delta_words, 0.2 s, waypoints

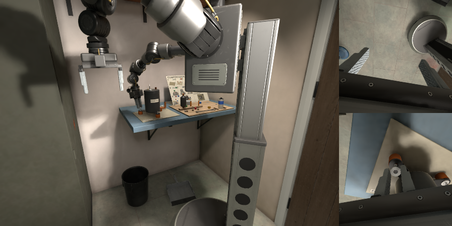R -237 288 1172, 17 98 -8, 42 0 91, 22. L -241 73 580, 0 100 0, 93 0 37, 110. Base. Camera 356, -1 28 96, 100 3 0

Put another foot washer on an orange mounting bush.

R down 1 close 3 L right 0 B500500500
